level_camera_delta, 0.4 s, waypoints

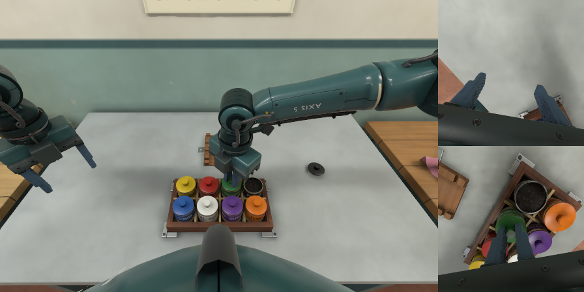R 32 414 286, 0 100 0, 71 0 -70, 15. L -325 352 257, 1 100 0, 71 0 71, 80. Base. Head 0 46. Camera 500, 0 72 70, 100 0 0

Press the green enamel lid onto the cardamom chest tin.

R500509500501501500485 L500500500500500501501 B501501500
